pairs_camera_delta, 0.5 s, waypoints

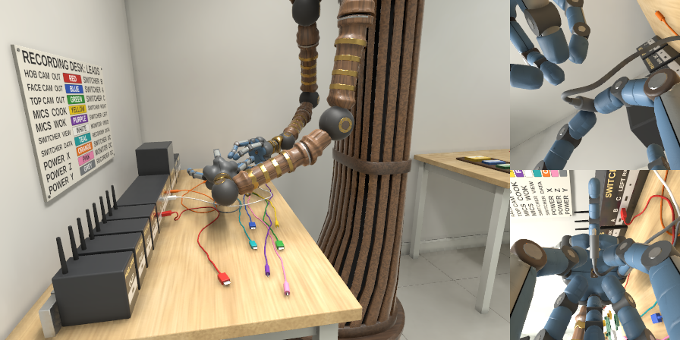R -78 -36 1196, -77 32 -56, 55 78 -30, 31, tips 0 -25 179, 26 0 179, 0 25 179, -25 0 179. L -137 -19 1173, -17 -31 94, 15 93 33, 6, tips 0 13 162, 128 0 172, -1 -13 162, -115 0 177. Base. Camera 436, -3 -97 -25

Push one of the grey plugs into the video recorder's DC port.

R: position x=-30 y=+12 z=-25 rotation rx=+0.1 ry=+0.7 rz=+1.3 grip=+1 thumb thumb_x=+0 thumb_y=-1 thumb_z=+0 index index_x=+0 index_y=+0 index_z=+0 middle middle_x=+0 middle_y=+1 middle_z=+0 ring ring_x=+0 ring_y=+0 ring_z=+0 | L: position x=+0 y=+0 z=+0 grip=-6 thumb thumb_x=+0 thumb_y=-4 thumb_z=-3 index index_x=+1 index_y=+0 index_z=-1 middle middle_x=+0 middle_y=+7 middle_z=-5 ring ring_x=+0 ring_y=+0 ring_z=+0 | base forward=+0 left=+0 turn_left=+0.0
